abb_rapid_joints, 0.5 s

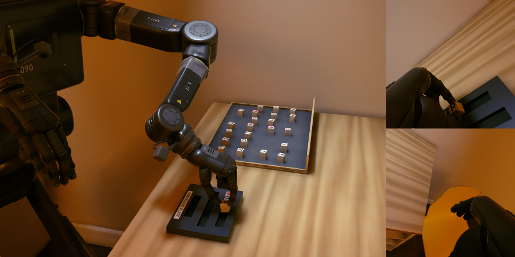R joints 81 68 -66 131 -116 86 -119, 413 -252 244, 0 0 -100, 100 0 0, 96, tips 15 -12 123, 21 106 124, 4 106 125, -13 107 122, -28 104 102. L joints 83 20 -110 92 31 -80 111, 560 94 45, 19 8 -98, -91 -36 -21, 5, tips 15 -33 124, 16 -60 125, 6 -45 63, -11 -42 56, -22 -41 51. Torso joints 307. Base. Camera 1027 -663 619, -54 74 -41, 81 59 0
T_ROB_R: MoveAbsJ [80.9,67.7,-65.6,131.3,-116.2,85.7,-119.2], vmax, fine, tool0;
T_ROB_R: g_MoveTo 96.0;
T_ROB_R: Set_thumb [15.0,-12.0,123.1];
T_ROB_R: Set_index [21.1,105.6,124.2];
T_ROB_R: Set_middle [4.0,106.3,125.3];
T_ROB_R: Set_ring [-12.5,106.7,121.6];
T_ROB_R: Set_little [-28.2,104.4,102.2];
T_ROB_L: MoveAbsJ [83.0,20.5,-109.6,91.8,30.8,-80.3,110.6], vmax, fine, tool0;
T_ROB_L: g_MoveTo 4.6;
T_ROB_L: Set_thumb [15.1,-32.8,124.0];
T_ROB_L: Set_index [15.5,-60.2,125.2];
T_ROB_L: Set_middle [6.1,-44.5,63.1];
T_ROB_L: Set_ring [-10.5,-42.5,56.1];
T_ROB_L: Set_little [-21.9,-41.5,50.8];
Set_torso [306.8];
Set_base [0.0,0.0,0.0];

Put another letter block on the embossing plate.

T_ROB_L: MoveAbsJ [82.6,21.2,-108.1,90.3,34.9,-77.8,107.4], vmax, fine, tool0;
T_ROB_L: g_MoveTo 0.0;
T_ROB_L: Set_thumb [15.9,-47.2,119.1];
T_ROB_L: Set_index [17.5,-46.5,120.4];
T_ROB_L: Set_middle [6.0,-44.6,63.1];
T_ROB_L: Set_ring [-10.7,-42.7,55.8];
T_ROB_L: Set_little [-21.4,-41.5,50.8];
Set_base [0.1,-0.2,0.0];
